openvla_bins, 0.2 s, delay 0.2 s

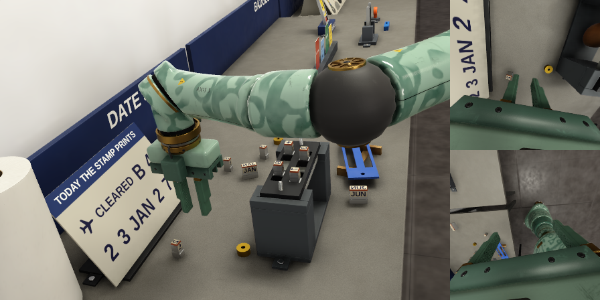R 570 -450 1033, 15 87 47, 97 -3 -25, 110. L -49 95 773, 16 87 47, 89 7 -44, 26. Base. Camera 535, -14 -87 -47

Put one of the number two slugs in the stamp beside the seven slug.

128 128 128 128 128 128 255 123 136 131 128 128 128 61 128 128 128
